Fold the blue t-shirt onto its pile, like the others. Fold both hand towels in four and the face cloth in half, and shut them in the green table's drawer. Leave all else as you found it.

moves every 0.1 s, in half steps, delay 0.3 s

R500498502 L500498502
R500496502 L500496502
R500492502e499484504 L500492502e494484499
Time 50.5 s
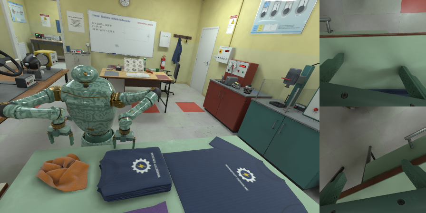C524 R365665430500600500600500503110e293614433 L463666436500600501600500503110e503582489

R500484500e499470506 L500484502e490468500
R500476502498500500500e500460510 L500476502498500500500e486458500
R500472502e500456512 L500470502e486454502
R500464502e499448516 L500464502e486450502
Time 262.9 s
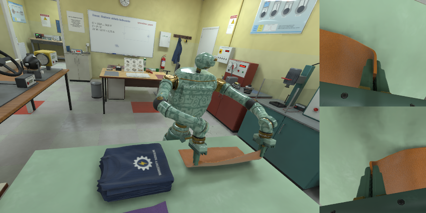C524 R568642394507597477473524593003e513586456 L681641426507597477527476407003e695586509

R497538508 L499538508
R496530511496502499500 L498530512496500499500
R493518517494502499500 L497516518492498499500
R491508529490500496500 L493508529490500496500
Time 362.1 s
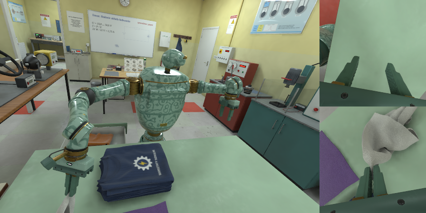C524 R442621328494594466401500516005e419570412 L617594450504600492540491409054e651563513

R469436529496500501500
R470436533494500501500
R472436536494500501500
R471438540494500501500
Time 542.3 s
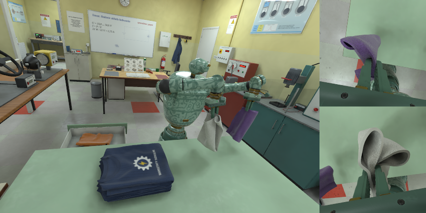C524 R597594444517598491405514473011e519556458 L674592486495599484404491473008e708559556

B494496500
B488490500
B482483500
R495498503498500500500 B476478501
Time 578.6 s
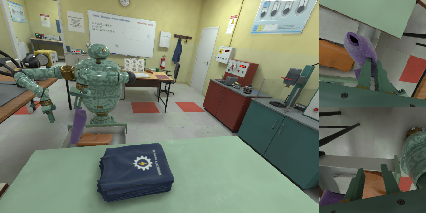C524 R319657477524596488456522587033e245587515 L381609450478595477411470464008e453563506

B500500444
B500500456
B500500473
L502498500
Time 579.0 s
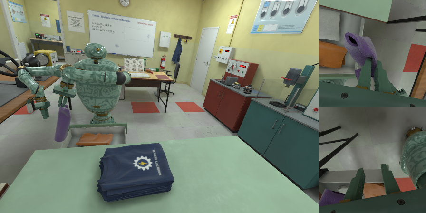C524 R301657487522596484472522594033e235587536 L357609450474595481407471480008e438563493

hold
hold
hold
hold
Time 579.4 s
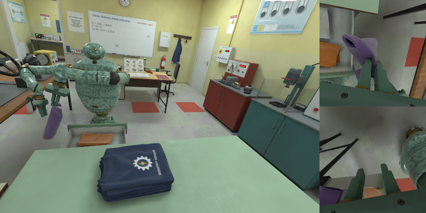C524 R294657491521596483478522595033e231587548 L348609451473595482405471486008e430563487

hold
hold
hold
hold
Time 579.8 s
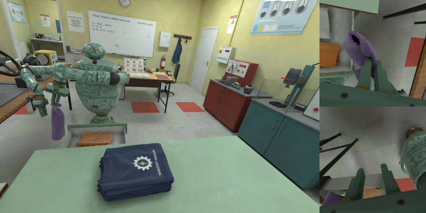C524 R294657491521596483478522595033e231587548 L348609451473595482405470486008e430563488

hold
hold
hold
hold
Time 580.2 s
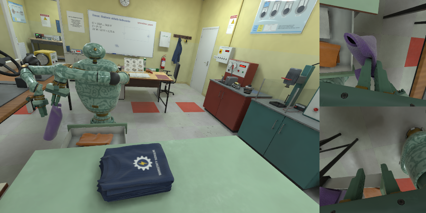C524 R294657491521596483478522595033e231587548 L348609451473595482405470486008e430563488

hold
hold
hold
hold
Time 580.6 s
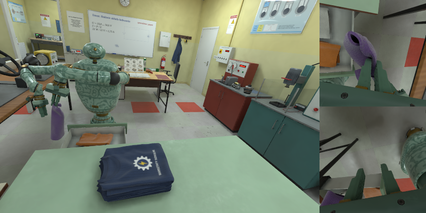C524 R294657491521596483478522595033e231587548 L348609451473595482405470486008e430563488

hold
hold
hold
hold
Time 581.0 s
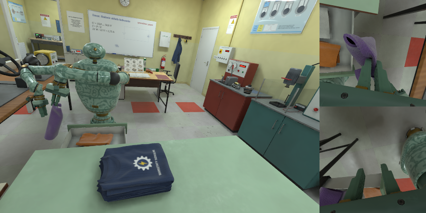C524 R294657491521596483478522595033e231587548 L348609451473595482405470486008e430563488

hold
hold
hold
hold
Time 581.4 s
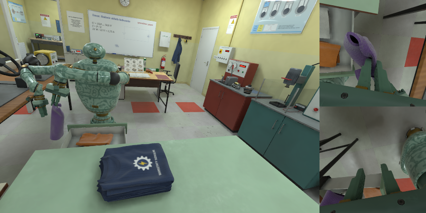C524 R294657491521596483478522595033e231587548 L348609451473595482405470486008e430563488

hold
hold
hold
hold
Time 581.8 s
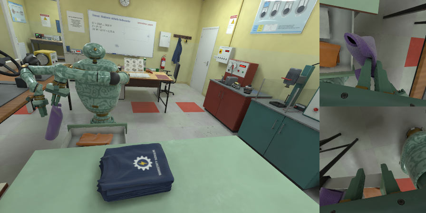C524 R294657491521596483478522595033e231587548 L348609451473595482405470486008e430563488

hold
hold
hold
hold
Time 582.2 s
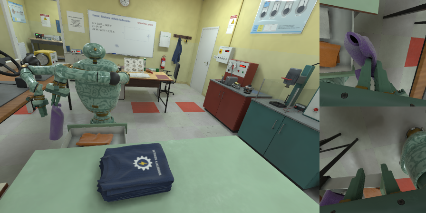C524 R294657491521596483478522595033e231587548 L348609451473595482405470486008e430563488

hold
hold
hold
hold
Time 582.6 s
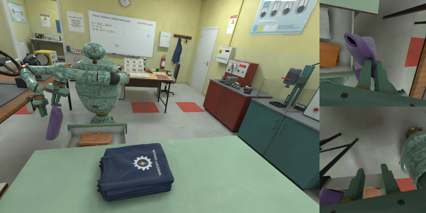C524 R294657491521596483478522595033e231587548 L348609451473595482405470486008e430563488

hold
hold
hold
hold
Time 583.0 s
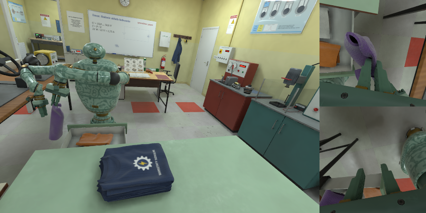C524 R294657491521596483478522595033e231587548 L348609451473595482405470486008e430563488

hold
hold
hold
hold
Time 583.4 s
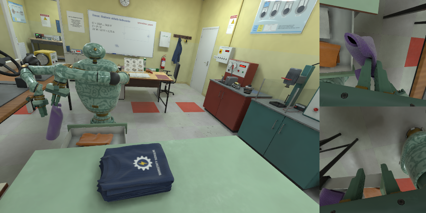C524 R294657491521596483478522595033e231587548 L348609451473595482405470486008e430563488

L488500490500498500500
L472504475498494502500
L454512460495490503500
L445518452495488503500
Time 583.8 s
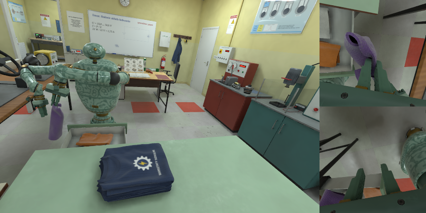C524 R294657491521596483478522595033e231587548 L348609451473595482406470486008e430563488

L447522454495488503500
L458526462495488503500
L474530473495490503500
L487534483495492505500
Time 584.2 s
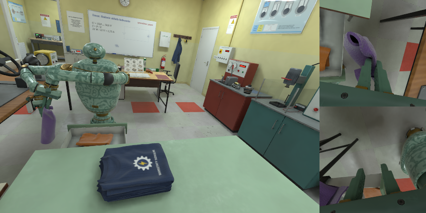C524 R294657491521596483478522595033e231587548 L338612442473594479407469480008e419565488

L496542489
L499552494497498504500
L500562498
L502568498
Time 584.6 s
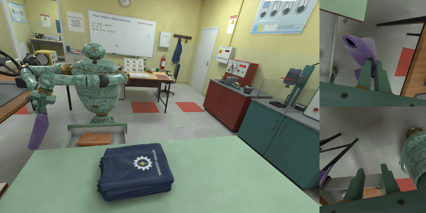C524 R294657491521596483478522595033e231587548 L333619437472593475409466475008e410570489

L502572498500500502500
L502574498
L502572498497500504500
L502570500
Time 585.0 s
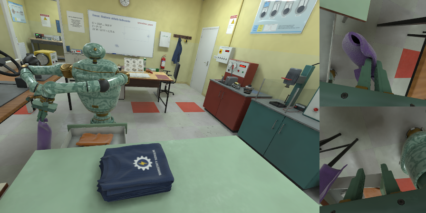C524 R294657491521596483478522595033e231587548 L333633436471592474410465475008e411578488

L504568501
L504566501
L504564501
L506562501
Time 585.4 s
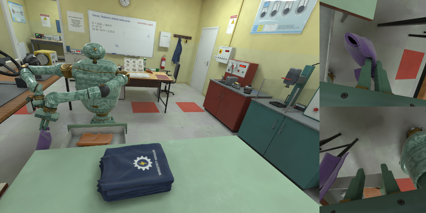C524 R294657491521596483478522595033e231587548 L333648436469591473411463475008e411588488

L506550501
L504536501
L502518502
hold
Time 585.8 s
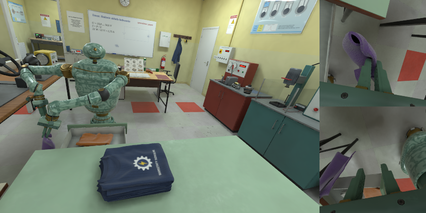C524 R294657491521596483478522595033e231587548 L334662436469591473411463475008e410596489

L500498500500498500500
L500498500
hold
hold
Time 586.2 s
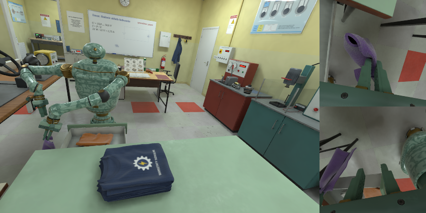C524 R294657491521596483478522595033e231587548 L334666436469591473411463475008e410599490

hold
hold
hold
hold
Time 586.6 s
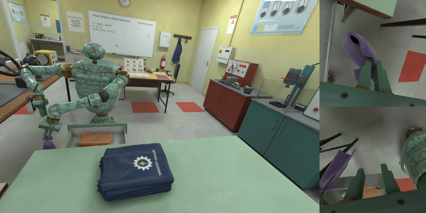C524 R294657491521596483478522595033e231587548 L334666436470591473411463474008e409599490

hold
hold
hold
hold
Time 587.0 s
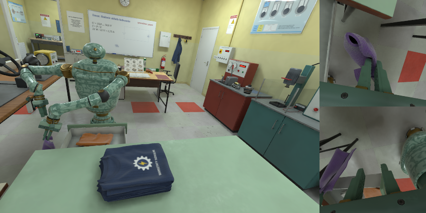C524 R294657491521596483478522595033e231587548 L334666436470591473411463474008e409599490

hold
hold
hold
hold
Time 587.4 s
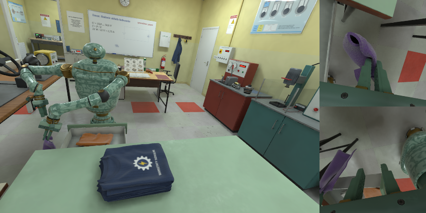C524 R294657491521596483478522595033e231587548 L334666436470591473411463474008e410599490

hold
hold
hold
hold
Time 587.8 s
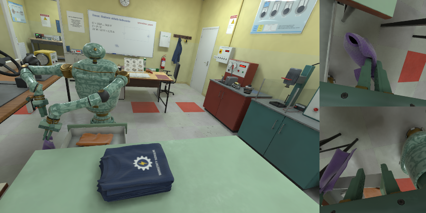C524 R294657491521596483478522595033e231587548 L334666436470591473411463474008e410599490

hold
hold
hold
hold
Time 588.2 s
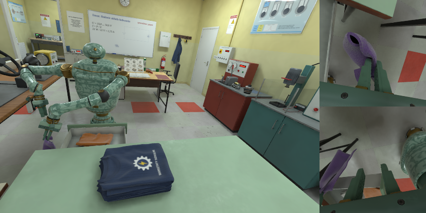C524 R294657491521596483478522595033e231587548 L334666436470591473411463474008e410599490

hold
hold
hold
hold
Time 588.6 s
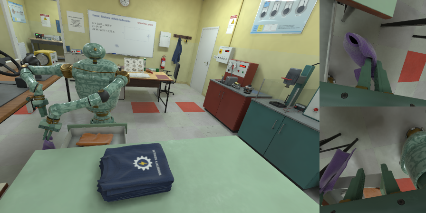C524 R294657491521596483478522595033e231587548 L334666436470591473411463474008e409599490

hold
hold
hold
hold
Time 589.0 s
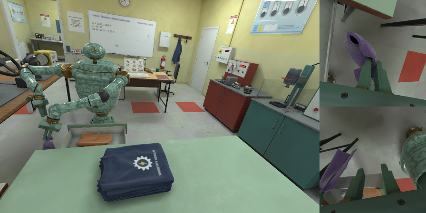C524 R294657491521596483478522595033e231587548 L334666436470591473411463474008e409599490

hold
hold
hold
hold
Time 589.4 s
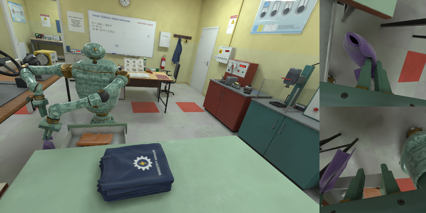C524 R294657491521596483478522595033e231587548 L334666436470591473411463474008e409599490

hold
hold
hold
hold
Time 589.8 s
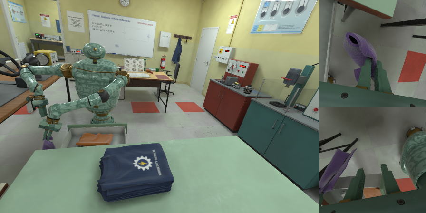C524 R294657491521596483478522595033e231587548 L334666436470591473411463474008e410599490

hold
hold
hold
hold
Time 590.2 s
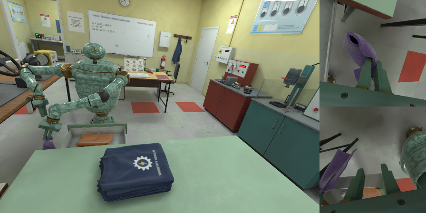C524 R294657491521596483478522595033e231587548 L334666436470591473411463474008e410599490

hold
L510498504
L521498506500500502500
L535500508499500504500
L545500512499500504500
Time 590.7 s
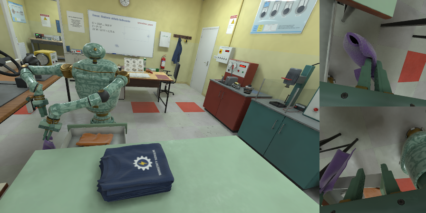C524 R294657491521596483478522595033e231587548 L334666436470591473411463474008e410599490

L549500512499500504500
L549500512499500504500
L547502512499500506500
L547504512
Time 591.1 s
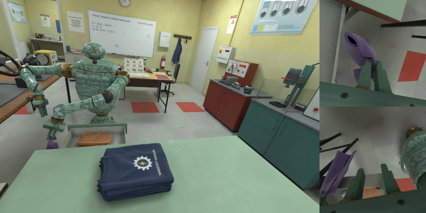C524 R294657491521596483478522595033e231587548 L341666438468591472412461475008e419599488

L547504512499500504500
L547504512499500504500
L545506512
L545508512500500502500
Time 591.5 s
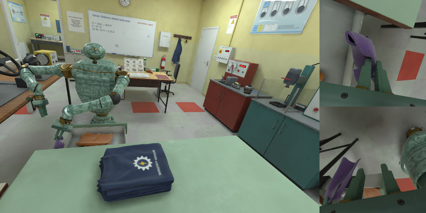C524 R294657491521596483478522595033e231587548 L352667440465589472413458475008e435600488

L547512512500500502500
L547514512500500502500
L545518512500500502500
L545518512500500502500
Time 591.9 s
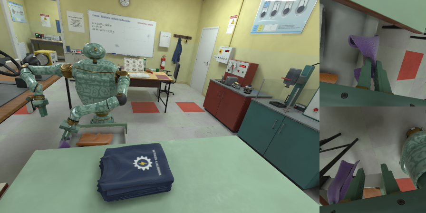C524 R294657491521596483478522595033e231587548 L361668442463588471414456475008e443601490

L545518512
L547516512500500502500
L547514512
L547512512
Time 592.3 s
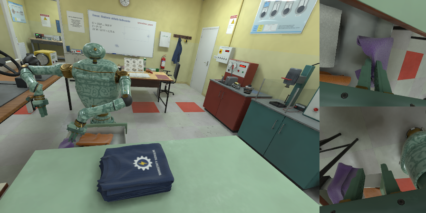C524 R294657491521596483478522595033e231587548 L370671445462588471415454475008e453603493

L546512514500500498500
L546512514
L547510512500502498500e534492516
L549510512
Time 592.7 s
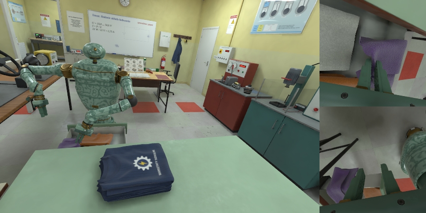C524 R294657491521596483478522595033e231587548 L380675447461587470415453475008e462605497

L549510512502500498500
L548510514503500496500
L549508512501500496500
L548510514501500496500
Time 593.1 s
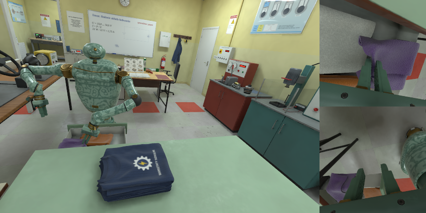C524 R294657491521596483478522595033e231587548 L390677450462588471414454476008e469604501

L549510512501500496500
L549510512501500494500
L548510514501498494500
L548510514501498494500e523490518
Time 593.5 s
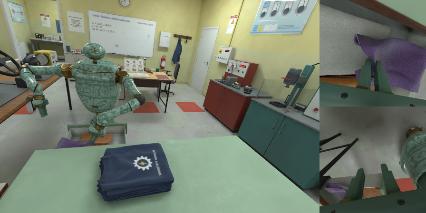C524 R294657491521596483478522595033e231587548 L400679453464589472413457476008e476603506

L549510512501500494500e523488518
L549508510501500494500e523490520
L549508512501500494500e523492520
L548508514501500494500e523490520
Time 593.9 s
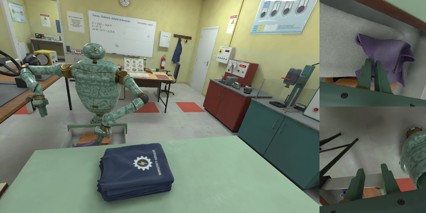C524 R294657491521596483478522595033e231587548 L410682455467590472412460474008e481602510

L551506513501500492500
L551506513502500490500
L549506512502500490500
L549506512504500490500
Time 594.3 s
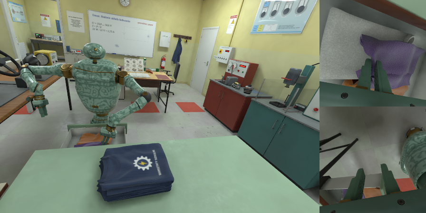C524 R295657491521596483478522595033e231587548 L421684458471592472410464475008e486600514

L541504511503500492500
L529502507501500494500
L515500505
hold
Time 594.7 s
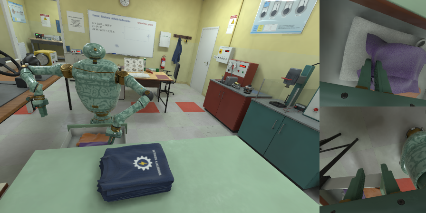C524 R294657491521596483478522595033e231587548 L431685460477594474408470474008e490598518

hold
hold
hold
L494486499
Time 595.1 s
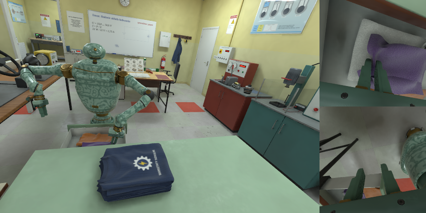C524 R294657491521596483478522595033e231587548 L435685461479594474407473474008e491597520

L486470498
L476454496500500502500
L468444497
L465438494e496472487
L461440493500500502500e491472482
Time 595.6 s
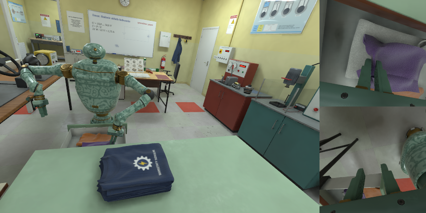C524 R295657491521596483478522595033e231587548 L433681461479594474407473474008e491596519

L459444493
L459446493
L453448492
L451450490
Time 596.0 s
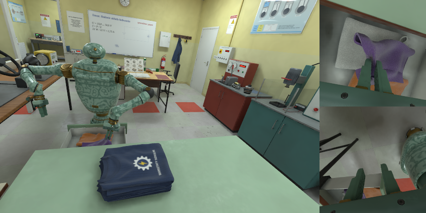C524 R294657491521596483478522595033e231587548 L425669460478594474408471474008e490591517

L447452489502500498500
L447452489
L447452489
L447452489502500500500
